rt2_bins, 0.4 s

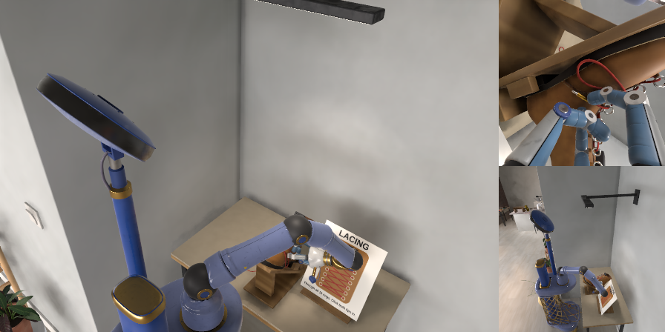R 479 -76 966, -16 92 -37, 1 37 93, 25, tips 0 27 98, 15 9 133, -15 8 132. Base. Camera -517 -618 2174, 65 50 -57, 62 -79 2

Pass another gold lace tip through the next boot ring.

0 128 128 128 127 130 132 209 128 128 128 128 128 128 128 128 128 128 128 128
